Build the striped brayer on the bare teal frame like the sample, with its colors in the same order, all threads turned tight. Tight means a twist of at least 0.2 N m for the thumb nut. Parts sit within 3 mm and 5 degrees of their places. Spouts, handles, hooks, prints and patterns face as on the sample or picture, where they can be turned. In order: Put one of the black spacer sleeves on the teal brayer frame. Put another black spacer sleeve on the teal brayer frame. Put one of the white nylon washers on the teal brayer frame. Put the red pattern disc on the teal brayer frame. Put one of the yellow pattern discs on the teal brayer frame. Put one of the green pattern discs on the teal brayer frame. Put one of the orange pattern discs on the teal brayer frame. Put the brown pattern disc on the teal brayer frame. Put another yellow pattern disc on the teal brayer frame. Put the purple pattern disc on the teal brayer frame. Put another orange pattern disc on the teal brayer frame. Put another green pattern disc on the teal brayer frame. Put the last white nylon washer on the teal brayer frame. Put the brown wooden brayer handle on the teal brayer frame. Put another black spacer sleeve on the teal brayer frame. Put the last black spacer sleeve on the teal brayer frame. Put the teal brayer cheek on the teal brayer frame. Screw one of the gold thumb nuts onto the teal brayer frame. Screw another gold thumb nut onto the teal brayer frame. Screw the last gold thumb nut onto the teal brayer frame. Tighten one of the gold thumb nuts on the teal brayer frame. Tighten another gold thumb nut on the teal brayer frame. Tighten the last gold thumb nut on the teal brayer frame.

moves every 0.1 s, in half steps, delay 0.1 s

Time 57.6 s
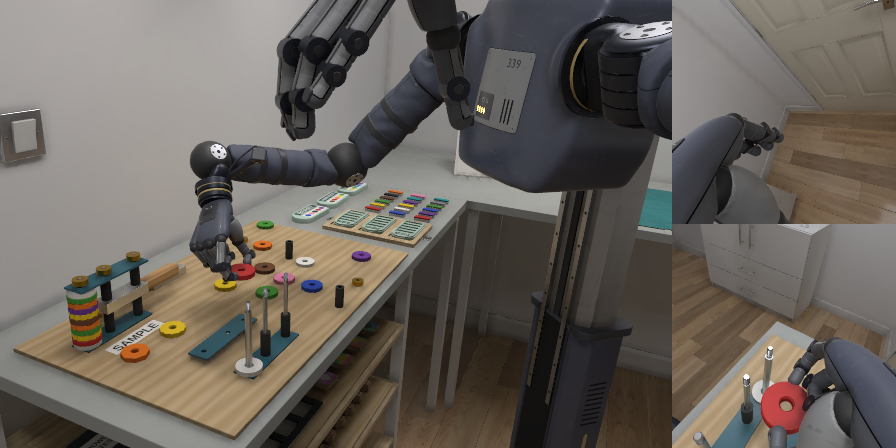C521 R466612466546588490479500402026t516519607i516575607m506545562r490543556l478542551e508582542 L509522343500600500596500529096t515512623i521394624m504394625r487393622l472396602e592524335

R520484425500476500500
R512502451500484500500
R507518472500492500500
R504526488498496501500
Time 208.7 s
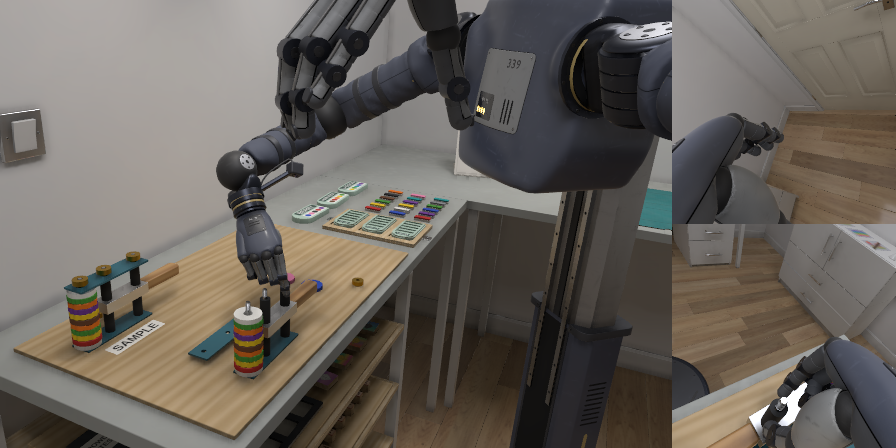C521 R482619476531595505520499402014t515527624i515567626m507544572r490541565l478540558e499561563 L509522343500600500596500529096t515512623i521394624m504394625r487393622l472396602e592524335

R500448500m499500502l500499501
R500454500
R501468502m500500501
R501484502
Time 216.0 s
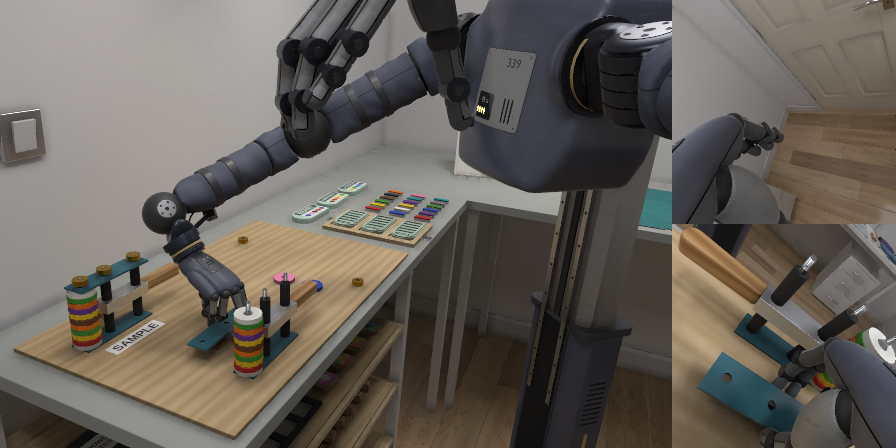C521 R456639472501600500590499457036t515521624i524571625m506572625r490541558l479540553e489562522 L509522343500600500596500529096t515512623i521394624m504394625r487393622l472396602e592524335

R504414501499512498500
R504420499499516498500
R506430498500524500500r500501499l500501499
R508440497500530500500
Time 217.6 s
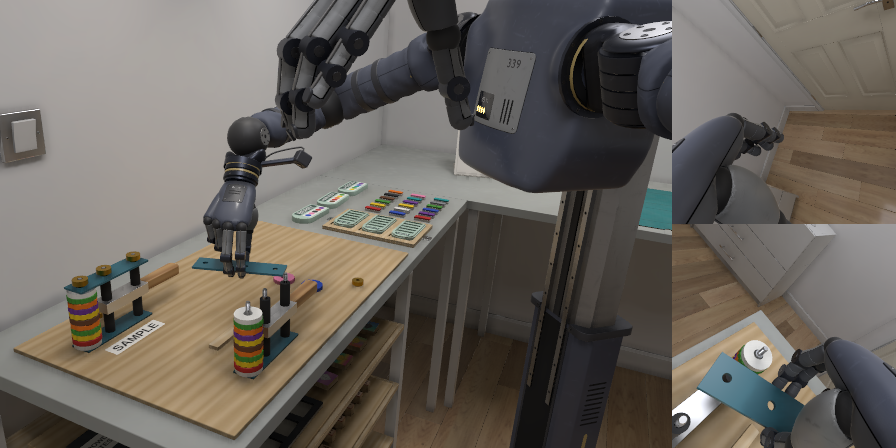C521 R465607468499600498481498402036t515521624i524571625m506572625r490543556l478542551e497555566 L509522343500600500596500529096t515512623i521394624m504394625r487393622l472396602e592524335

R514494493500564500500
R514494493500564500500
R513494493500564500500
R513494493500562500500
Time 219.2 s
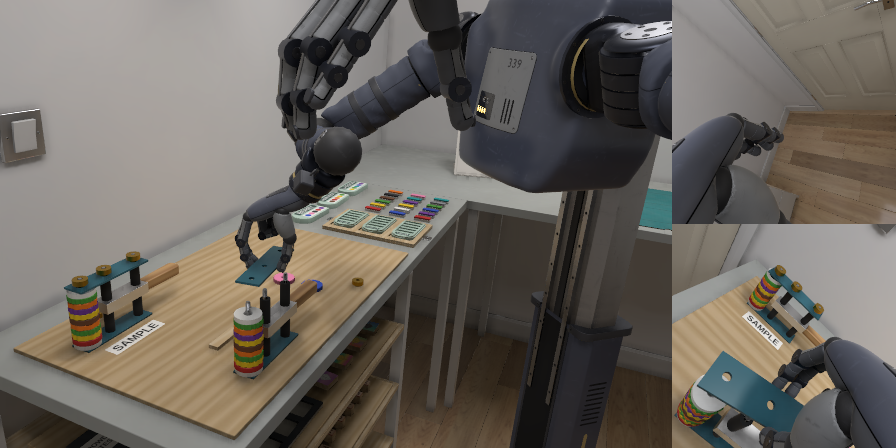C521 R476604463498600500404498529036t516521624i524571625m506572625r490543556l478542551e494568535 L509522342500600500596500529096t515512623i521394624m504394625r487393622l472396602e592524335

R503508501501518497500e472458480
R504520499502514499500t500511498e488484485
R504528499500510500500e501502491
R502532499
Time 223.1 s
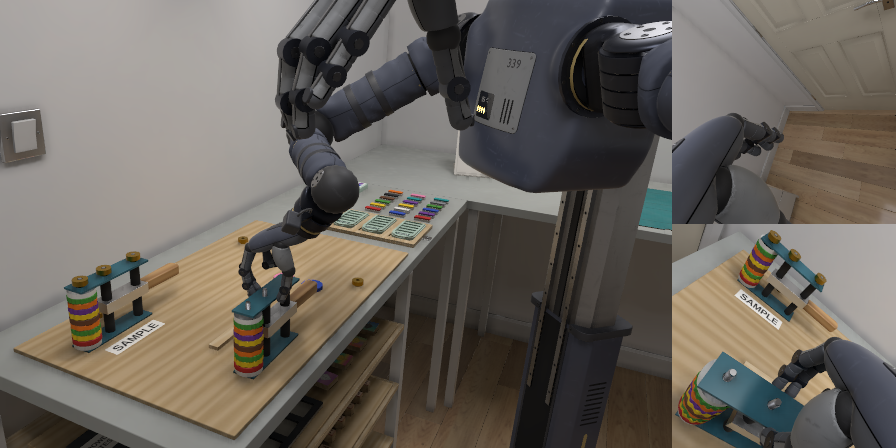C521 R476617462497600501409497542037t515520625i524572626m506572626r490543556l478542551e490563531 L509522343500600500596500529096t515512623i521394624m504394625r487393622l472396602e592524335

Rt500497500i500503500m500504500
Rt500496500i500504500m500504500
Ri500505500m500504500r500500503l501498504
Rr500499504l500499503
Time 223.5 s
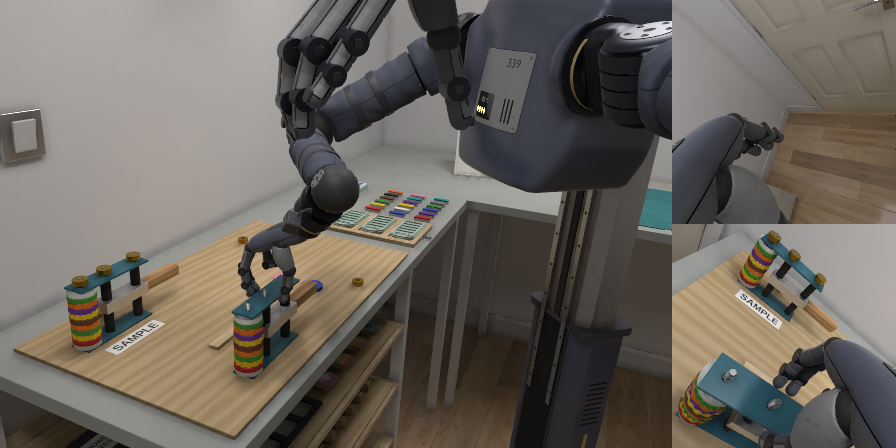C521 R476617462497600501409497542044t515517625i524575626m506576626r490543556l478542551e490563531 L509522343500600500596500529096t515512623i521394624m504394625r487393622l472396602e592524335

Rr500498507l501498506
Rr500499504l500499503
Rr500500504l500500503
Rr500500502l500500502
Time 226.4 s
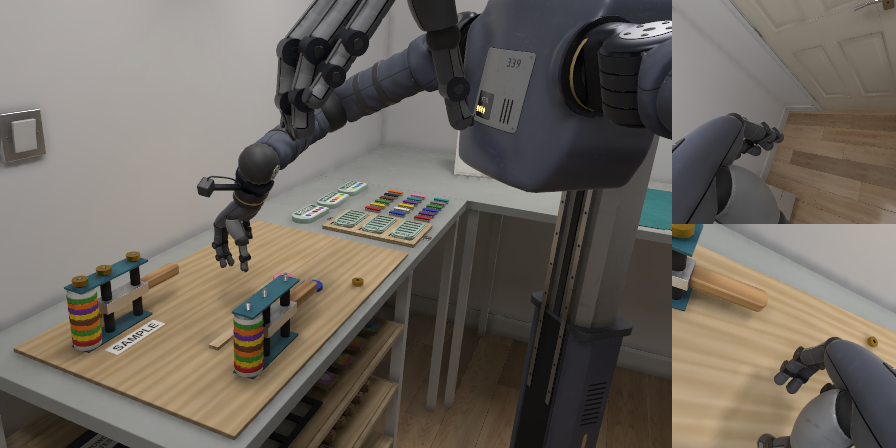C521 R454626511513598485437520575048t515515625i524579626m506578626r490540566l479539559e499557566 L509522343500600500596500529096t515512623i521394624m504394625r487393622l472396602e592524335

R467532726511528507500e571470594
R477512718513524508500e566462581
R486496700514518510500e557456567
R491482673514514510500e548456553
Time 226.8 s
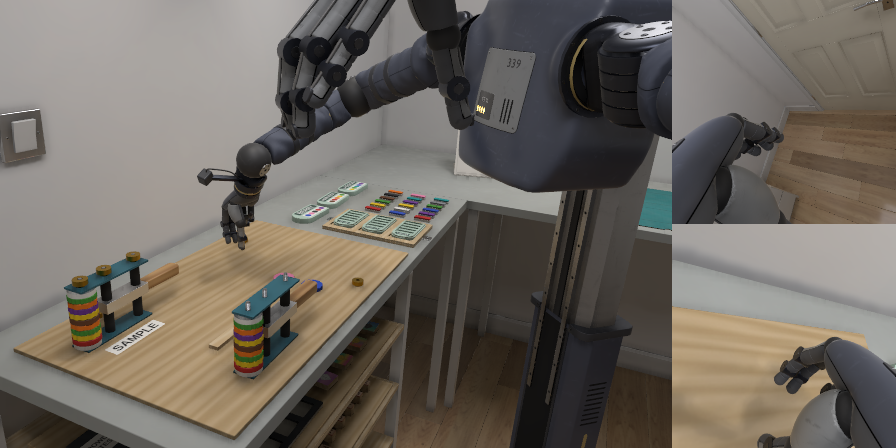C521 R448632558506599491452511587048t515515625i524579626m506578626r490540566l479539559e514552586 L509522343500600500596500529096t515512623i521394624m504394625r487393622l472396602e592524335

R494476640513510508500e535460539
R497476601511506507500e524472526
R500484559508502504500
R500492525
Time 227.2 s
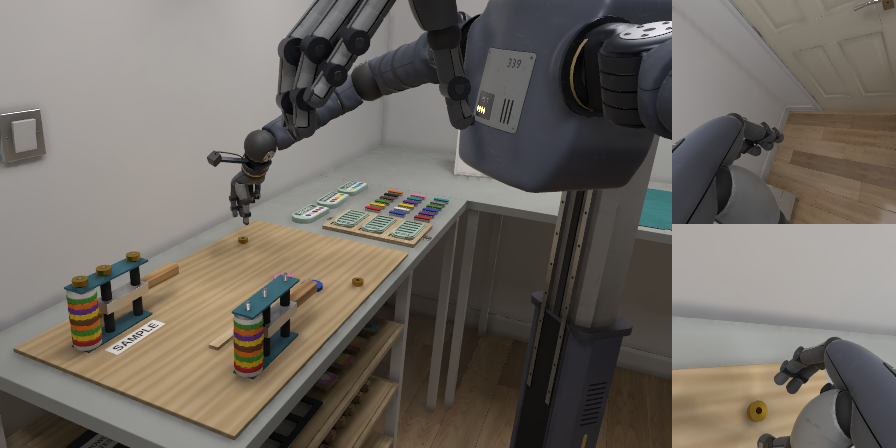C521 R447627584501600498457502590048t515515625i524579626m506578626r490540566l479539559e522543595 L509522343500600500596500529096t515512623i521394624m504394625r487393622l472396602e592524335

hold
R499500498
hold
R500502500t500503500i500496500m500497500
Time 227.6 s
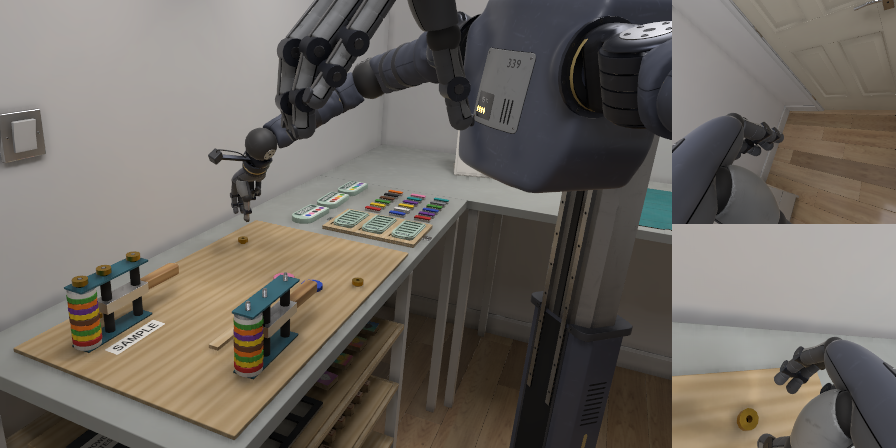C521 R447626587500600500457500590048t515515625i524579626m506578626r490540566l479539559e523542596 L509522343500600500596500529096t515512623i521394624m504394625r487393622l472396602e592524335

R500512500t500506500i500494500m500494500
R500524500i500494500
R501538497t500505500i500496500m500496500
R500544500t500504499i500496499m500497499
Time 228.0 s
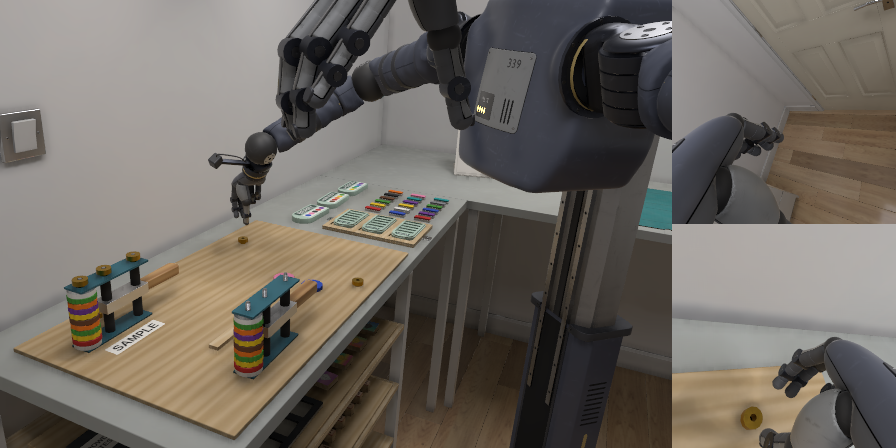C521 R447630587500600500457501590037t515520625i524572626m506573626r490540566l479539559e523544595 L509522343500600500596500529096t515512623i521394624m504394625r487393622l472396602e592524335

R502540499t500501500i500499500m500499500
R500528500t500501500
R500516500501502502500
hold
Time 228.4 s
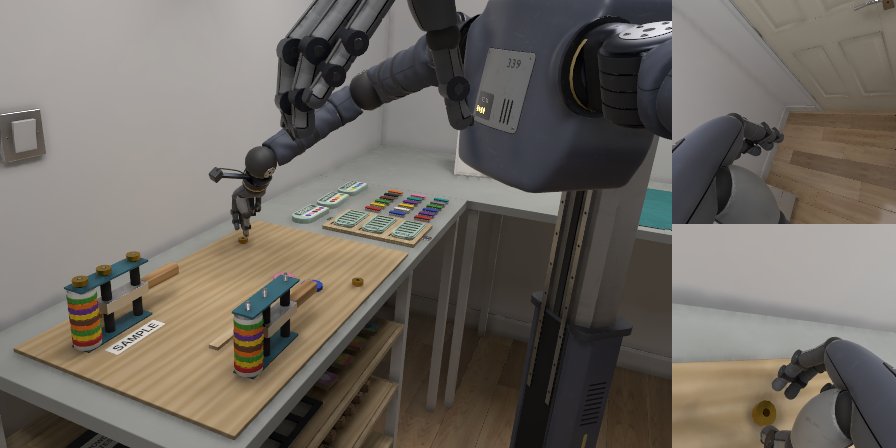C521 R447637587500600500457500590034t515523624i524571626m506571626r490540566l479539559e522549593 L509522343500600500596500529096t515512623i521394624m504394625r487393622l472396602e592524335

hold
hold
R500512500
R499524498
R499528498
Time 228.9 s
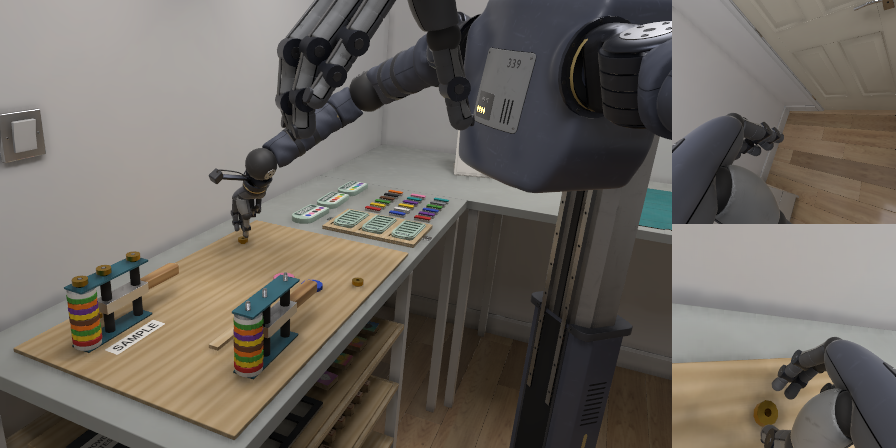C521 R447638587500600500458500591033t515523624i524571626m506571626r490540566l479539559e522550593 L509522343500600500596500529096t515512623i521394624m504394625r487393622l472396602e592524335

R500522500
R500514500
hold
hold
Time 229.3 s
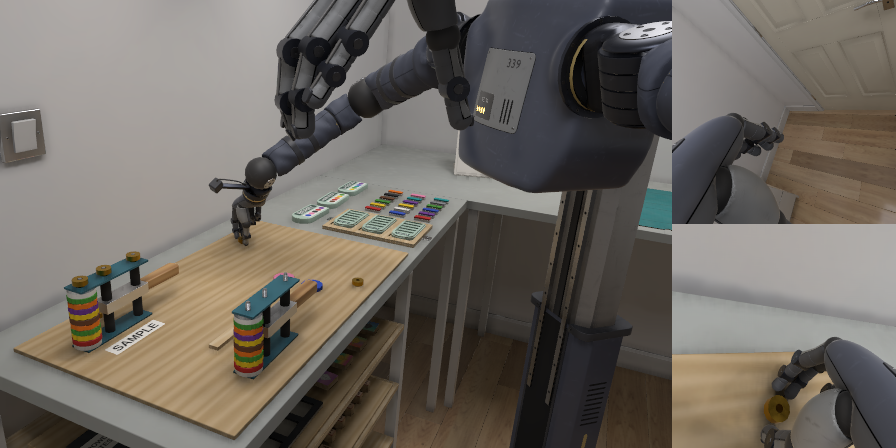C521 R447643587500600500458500591033t515523624i524571626m506571626r490540566l479539559e521553591 L509522343500600500596500529096t515512623i521394624m504394625r487393622l472396602e592524335

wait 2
Rt500504500i500494500m500495500
Rt500505500i500493500m500494500
Rt500505500i500493500m500494500
Rt500505500i500493500m500494500
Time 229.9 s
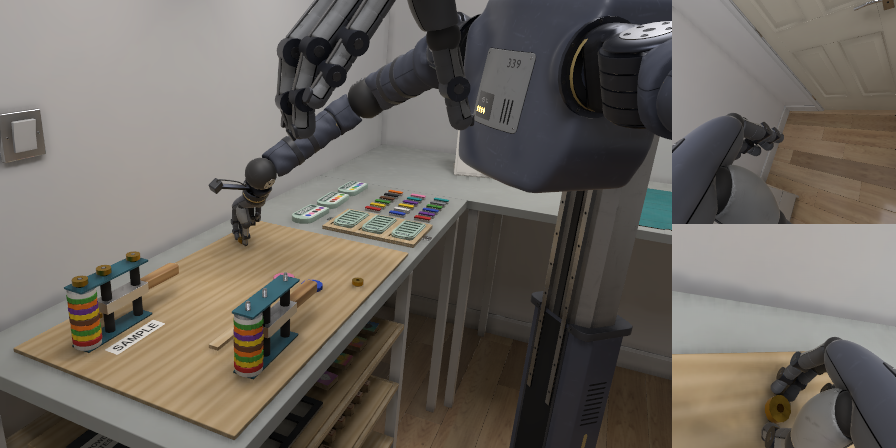C521 R447643587500600500458500591026t515526625i524566626m506567626r490540566l479539559e521553591 L509522343500600500596500529096t515512623i521394624m504394625r487393622l472396602e592524335

Rt500504500i500493500m500494500
Rt500500499m500499499
Rt500505498i499497498m500498498
Rt501511497i499497498m500496498r500500498l500500498
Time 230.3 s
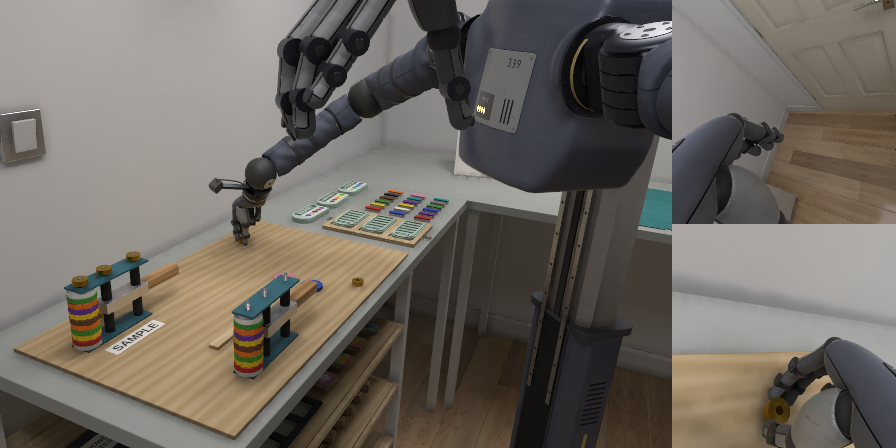C521 R447643587500600500458500591020t515527625i524560627m506563626r490540566l479539559e521553591 L509522343500600500596500529096t515512623i521394624m504394625r487393622l472396602e592524335

Rr500500497
Rt501509498l500500497
Rr500500497
Ri499495498r500500497l501501498
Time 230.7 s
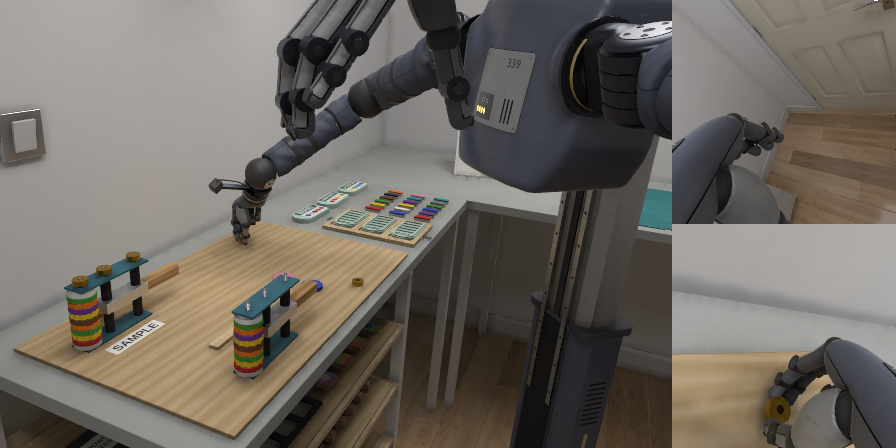C521 R447643587500600500458500591018t515529624i524561626m506563626r490540563l479540557e521553591 L509522343500600500596500529096t515512623i521394624m504394625r487393622l472396602e592524335

Rr500500497l501501498
hold
R500496500t501509498i499496499r500500497l500500498
R501484497500498500500l500500498
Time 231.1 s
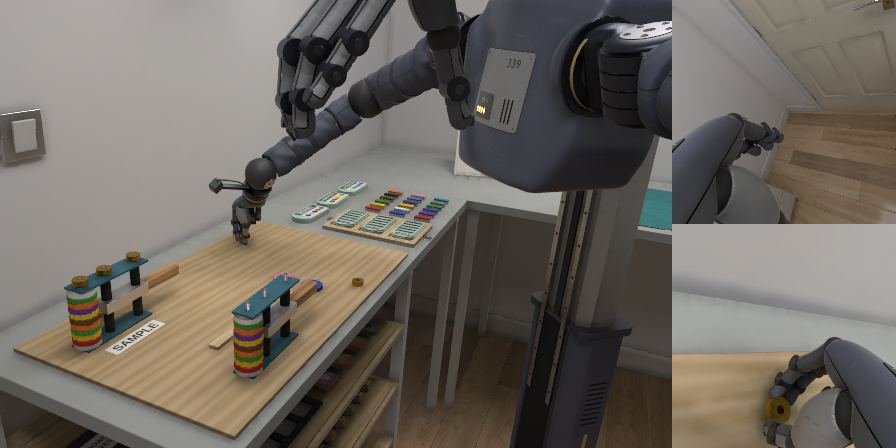C521 R447643587500600500458500591018t515529624i524561625m506563626r491540560l479540554e521553591 L509522343500600500596500529096t515512623i521394624m504394625r487393622l472396602e592524335

R503470490500496500500r499501498l500500498
R508466468500490500500i499495499m500495498r499501498l500501498
R512468443500484500500
R516472418500476500500
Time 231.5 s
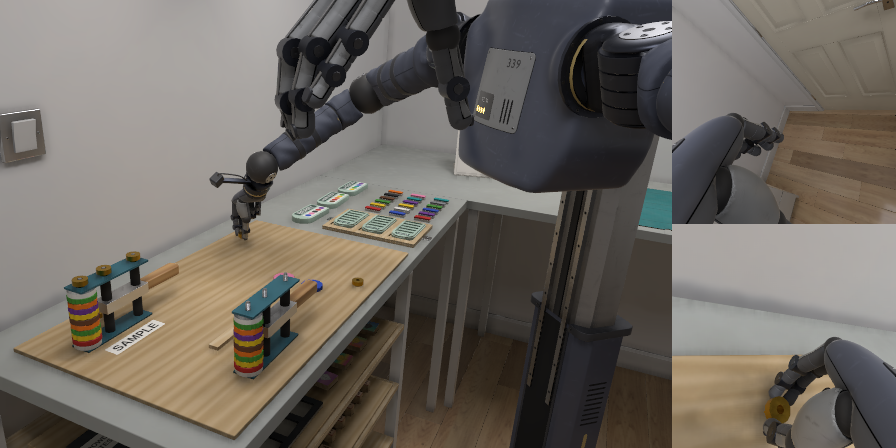C521 R447638584500600500455500589018t516529624i524561626m506563626r490541557l479541552e522550593 L509522343500600500596500529096t515512623i521394624m504394625r487393622l472396602e592524335

R516472401500470500500t500510498r500502499l500501500e496494499
R520472393499468498500e490498495
R519470392500468500500t500511497i499495498
R519472392500468500500
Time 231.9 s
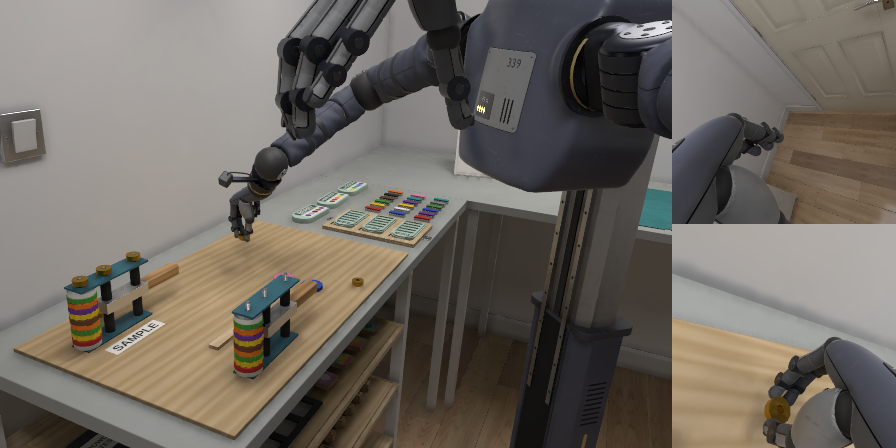C521 R451632565500600500438500578018t515529624i524561626m506563625r490542556l478542551e521549593 L509522343500600500596500529096t515512623i521394624m504394625r487393622l472396602e592524335

R519472392500468500500t501511497m500494498r500501500
R520472393499468498500i499494498
R520472393499468498500t501511497
R519472392498468501500e477522470
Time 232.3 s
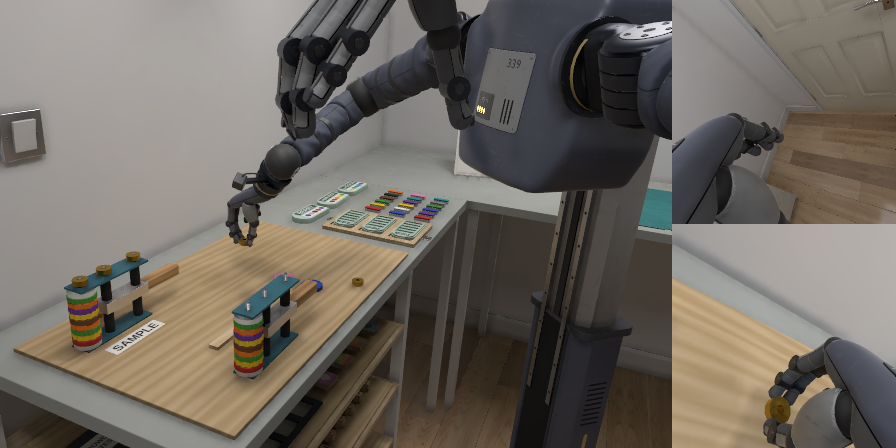C521 R454627544500600501423499564018t515529624i524561625m507563626r490543556l478542551e519553589 L509522343500600500596500529096t515512623i521394624m504394625r487393622l472396602e592524335

R519472392498468501500e473522465
R520472393500468500500e471526459
R520472393500468500500e469530454
R519472392500468500500e468528450
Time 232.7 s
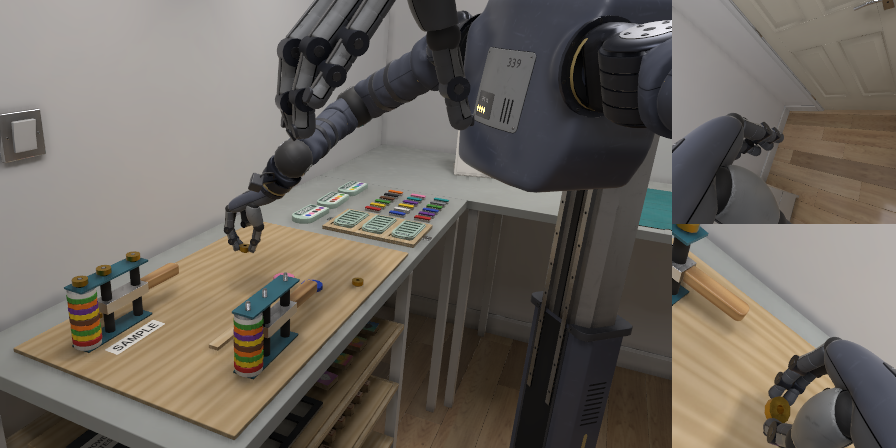C521 R458620519500600500409500541018t515529624i524561625m507563626r490543556l478542551e513558582 L509522343500600500596500529096t515512623i521394624m504394625r487393622l472396602e592524335

R519472392500468500500
R519470392500468500500
R520470393497468499500
R520472393497466499500
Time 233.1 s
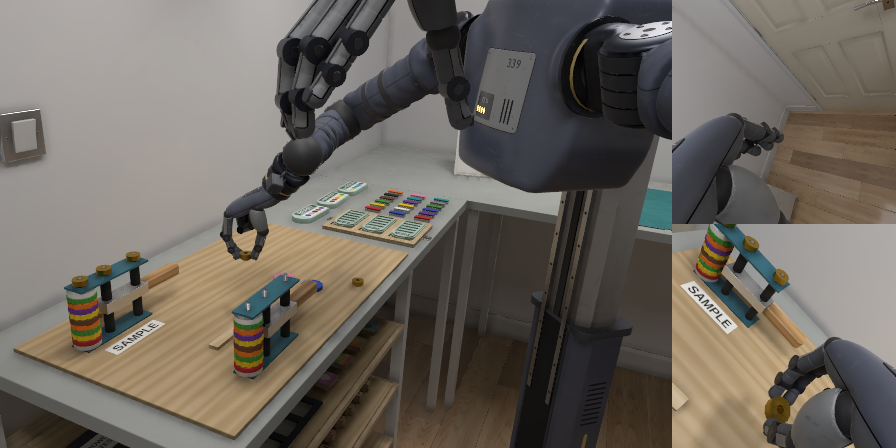C521 R462614495500600501402500519018t515529624i524561625m507563626r490543556l478542551e506564570 L509522343500600500596500529096t515512623i521394624m504394625r487393622l472396602e592524335

R520472393500466500500e464510428
R519472392500468500500e462504422
R520472393500470500500e466502423
R519472398500470500500
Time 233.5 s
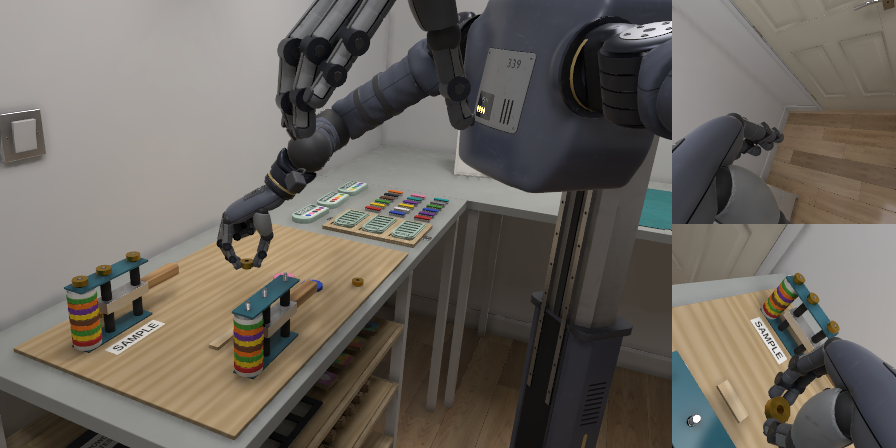C521 R466608472500600500400500494018t515529624i524561625m507563626r490543556l478542551e498567554 L509522343500600500596500529096t515512623i521394624m504394625r487393622l472396602e592524335

R516474407498472501500
R515484427498478501500
R512496449500484500500
R506508470500490500500
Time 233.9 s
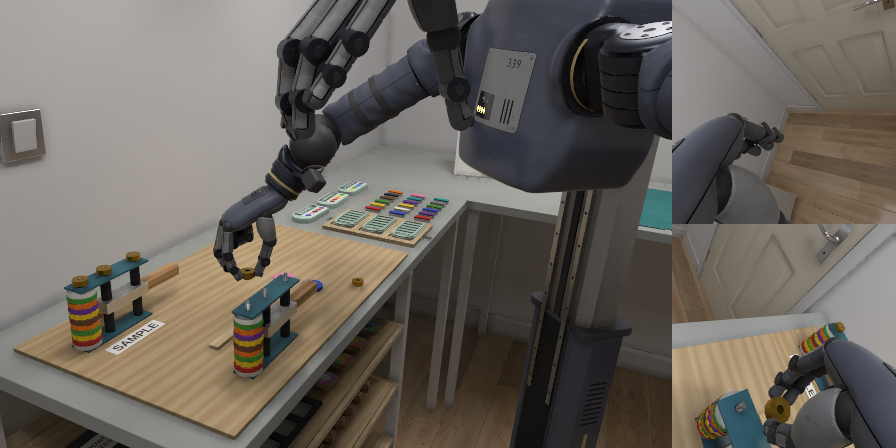C521 R469603453500600500403500475018t515529624i524561625m507563626r490543556l478542551e494567540 L509522342500600500596500529096t515512623i521394624m504394625r487393622l472396602e592524335

R502516489
R499514498
hold
hold
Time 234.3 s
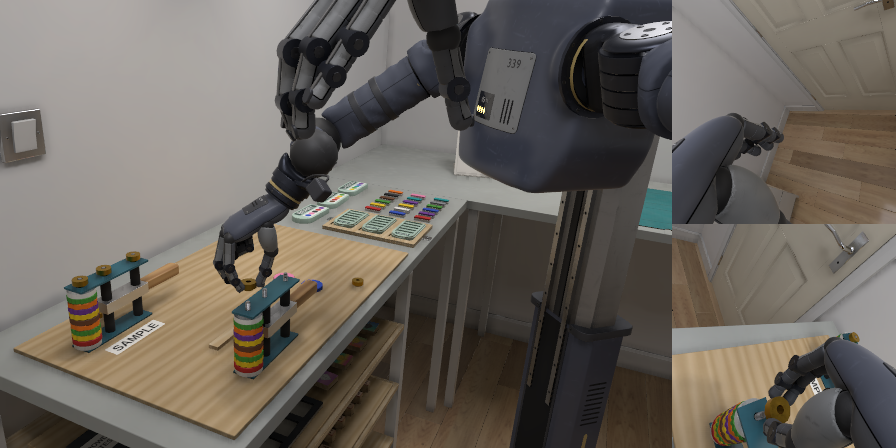C521 R470606449500600500404500471018t515529624i524561625m507563626r490543556l478542551e494568537 L509522343500600500596500529096t515512623i521394624m504394625r487393622l472396602e592524335

hold
R501500502
R500504500
R500508500
R502510499
R500508500
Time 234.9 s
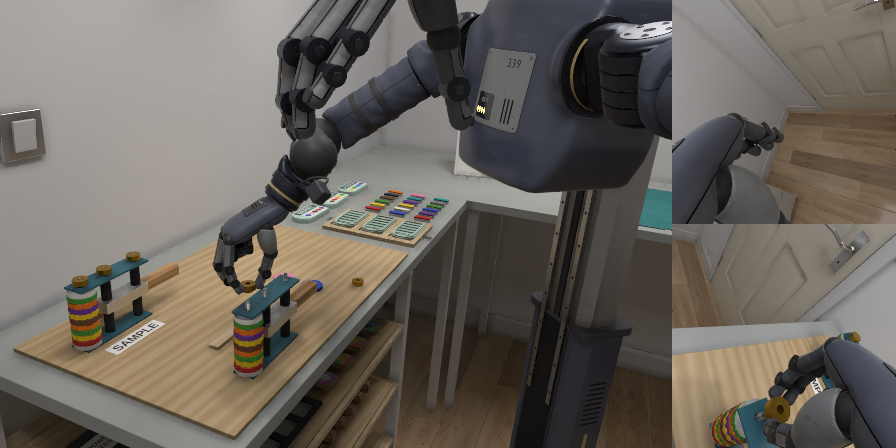C521 R470607449500600500404500471018t515529624i524561625m507563626r490543556l478542551e494569537 L509522343500600500596500529096t515512623i521394624m504394625r487393622l472396602e592524335

R500508500
R500508500
R503510501
R500510500
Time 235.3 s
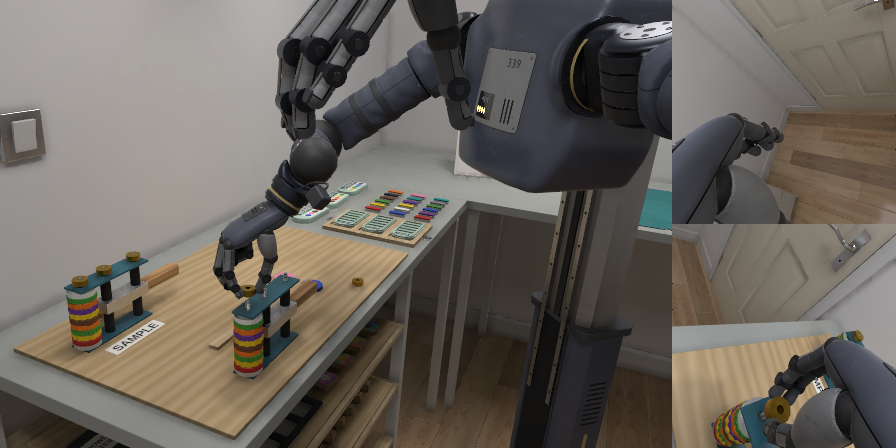C521 R470608449500600500404500471018t515529624i524561625m507563626r490543556l478542551e495569537 L509522343500600500596500529096t515512623i521394624m504394625r487393622l472396602e592524335

R500510500
R500510500
R500510500e499498503
R500510500
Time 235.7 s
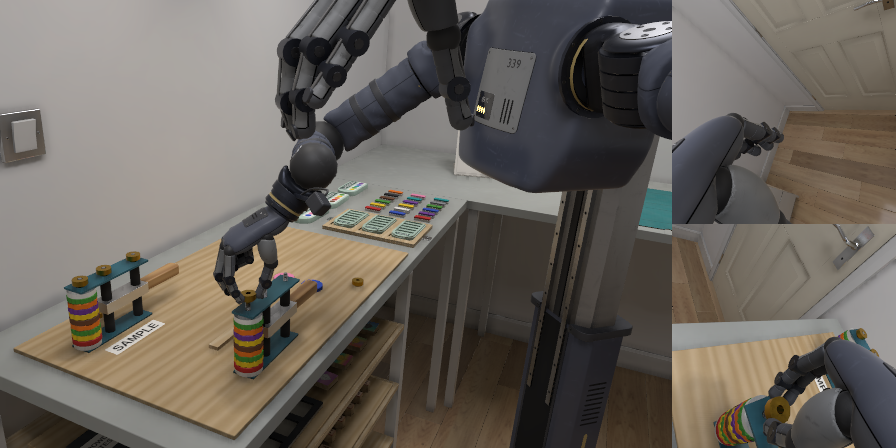C521 R470611448500600500404500471018t515529624i524561625m507563626r490543556l478542551e495570537 L509522343500600500596500529096t515512623i521394624m504394625r487393622l472396602e592524335

R501512502
R501512502t502512497i499495499
R499498503
hold
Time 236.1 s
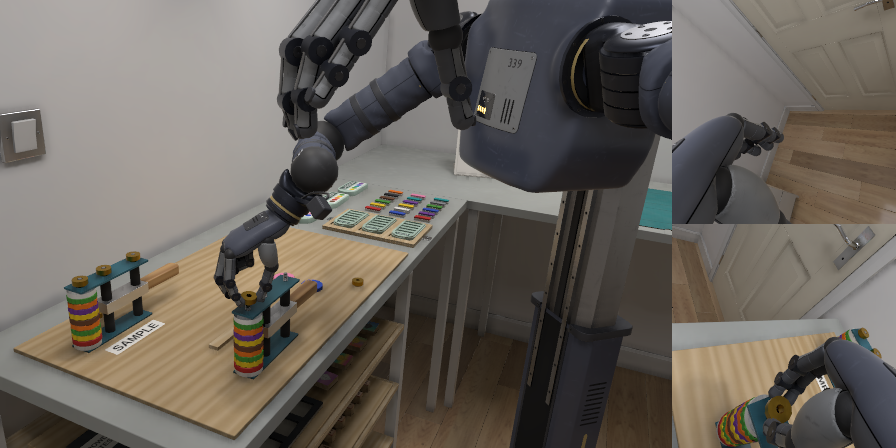C521 R470612448499600500404499471018t516529624i524561625m507562625r490543556l478542551e495570537 L509522343500600500596500529096t515512623i521394624m504394625r487393622l472396602e592524335

hold
R500500500
hold
hold
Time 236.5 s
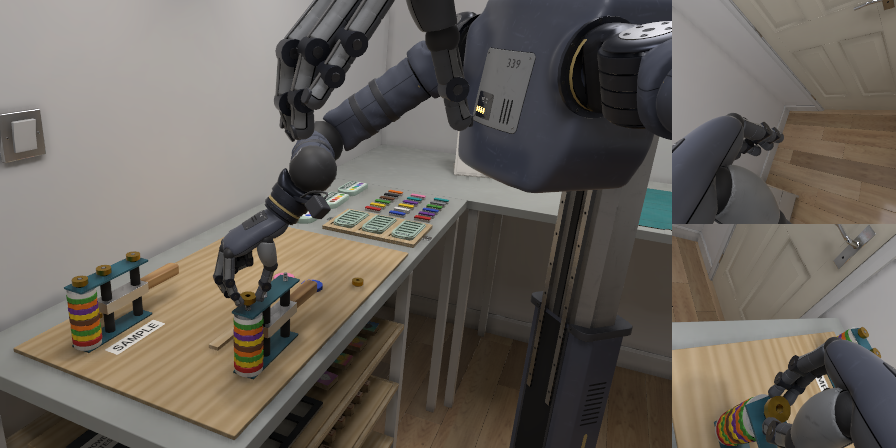C521 R470612449500600500404500471018t516529624i524561626m507563626r490543556l478542551e495570537 L509522343500600500596500529096t515512623i521394624m504394625r487393622l472396602e592524335

R500492500
R500486500
R501480502
R501480502
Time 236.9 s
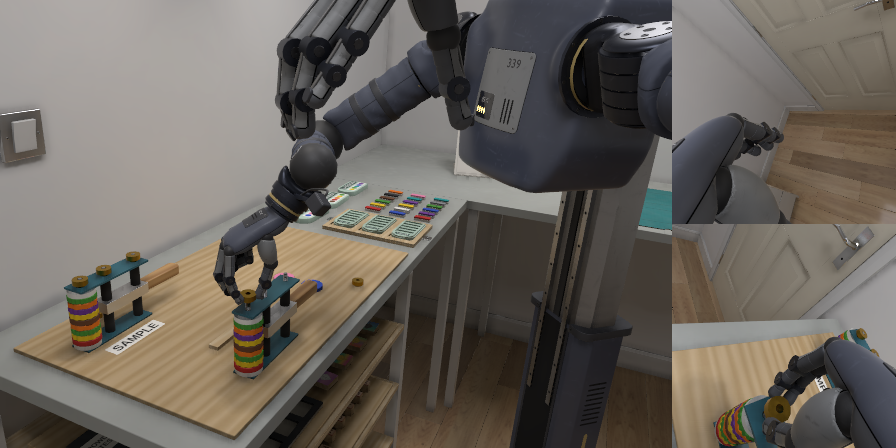C521 R470610448500600500404500471018t516529624i524561626m507563626r490543556l478542551e495570537 L509522343500600500596500529096t515512623i521394624m504394625r487393622l472396602e592524335

R501480502500498500500
R501482502
Rt500511497m499493497
hold
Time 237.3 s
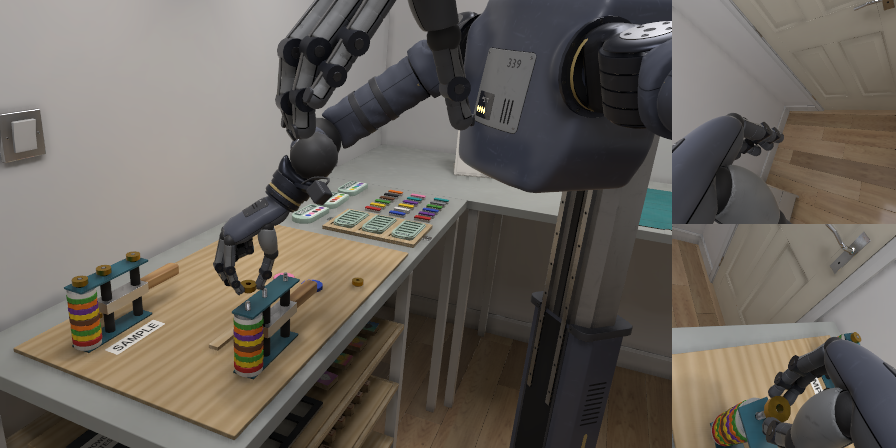C521 R470607449500600500405500470018t516529624i524561626m507563626r490543556l478542551e494568537 L509522343500600500596500529096t515512623i521394624m504394625r487393622l472396602e592524335

hold
hold
R502504499
R502508499
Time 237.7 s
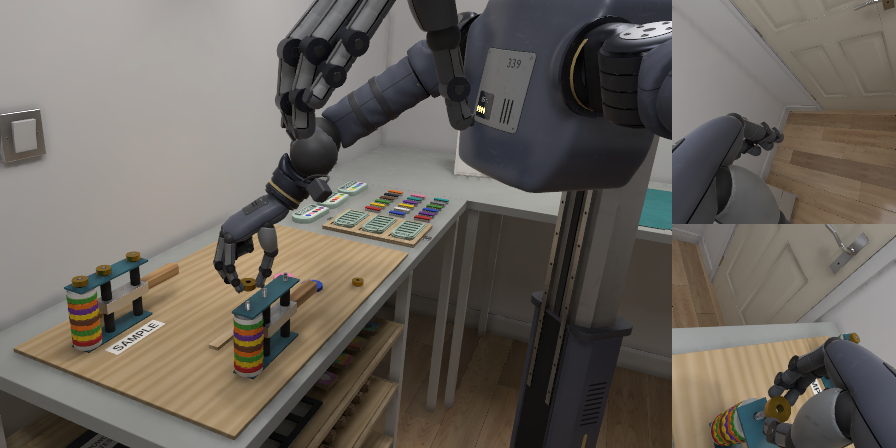C521 R470606449500600500405500470018t516529624i524561626m506563625r490543556l478542551e494568537 L509522343500600500596500529096t515512623i521394624m504394625r487393622l472396602e592524335

R500510500
R500508500
R500508500
R500508500
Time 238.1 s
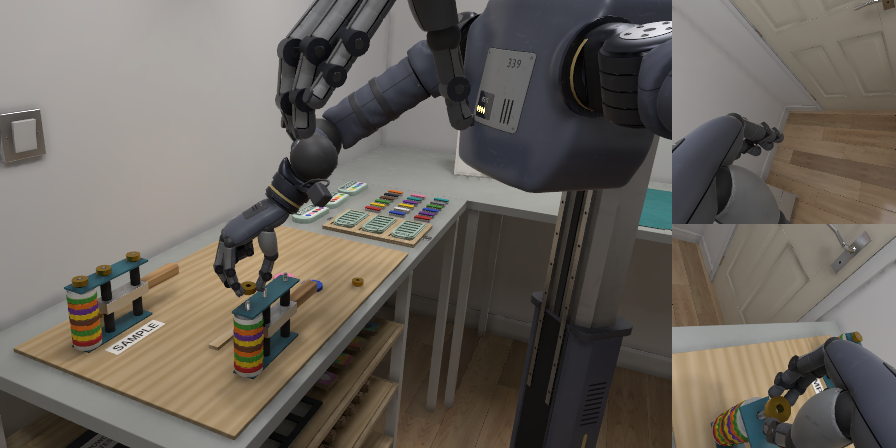C521 R470608449500600500405500470018t516529624i524561626m506563625r490543556l478542551e494569537 L509522343500600500596500529096t515512623i521394624m504394625r487393622l472396602e592524335

R500510500
R500510500
R501510502
R501510502t499511497m500494498
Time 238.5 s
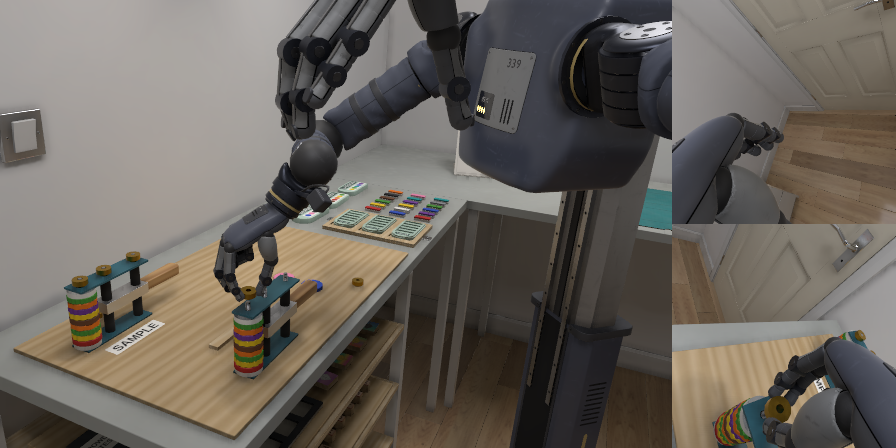C521 R470610449500600500405500470018t516529624i524561626m506563625r490543556l478542551e495570537 L509522343500600500596500529096t515512623i521394624m504394625r487393622l472396602e592524335

R500510500
R500510500
R500510500
R500510500
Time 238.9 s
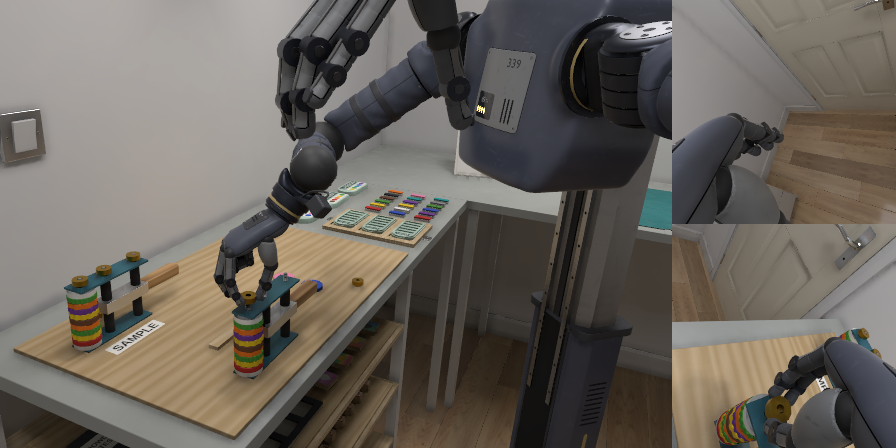C521 R470612449500600500405500470017t515530624i524561626m506563626r490543556l478542551e496570537 L509522343500600500596500529096t515512623i521394624m504394625r487393622l472396602e592524335

hold
hold
hold
Rt501505499i499497499m500497499
Rt501500500i500499500m500499500
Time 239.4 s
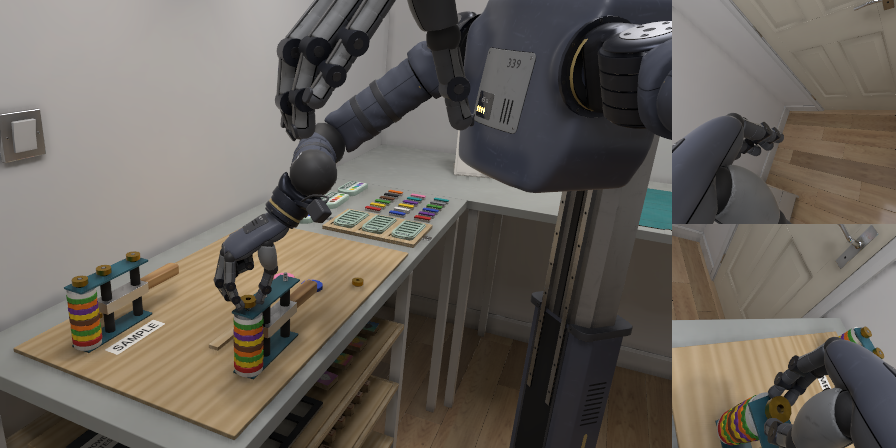C521 R470613449500600500405500470017t514530624i524561626m506563626r490543556l478542551e496571537 L509522343500600500596500529096t515512623i521394624m504394625r487393622l472396602e592524335

Rt500498500i500502500m500501500
Rt500497500i500503500m500503500
Rt500497500i500504500m500504500
Rt500495500i500508500m500506499r500499502l500499501
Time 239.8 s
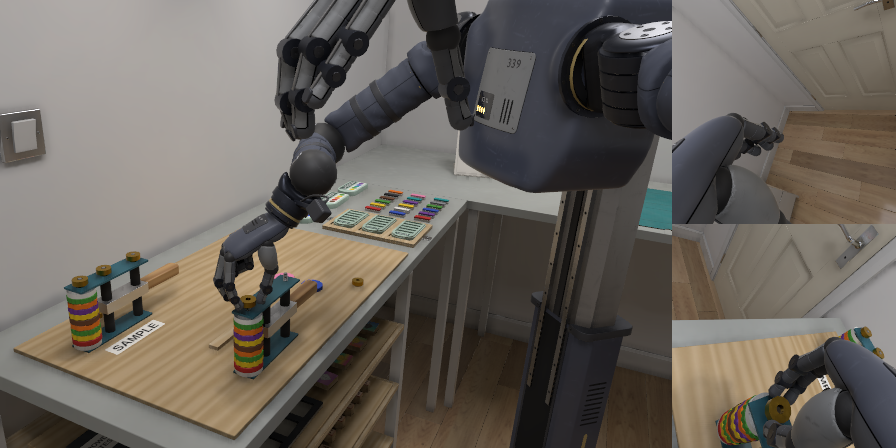C521 R470613449500600500405500470022t515527624i524563626m506565626r490543556l478542551e496571537 L509522343500600500596500529096t515512623i521394624m504394625r487393622l472396602e592524335

Rt500497500r500500504l501498505
Rm500502499r500499504l500499503
Ri499501499l501498503
Rr500497504l500498503
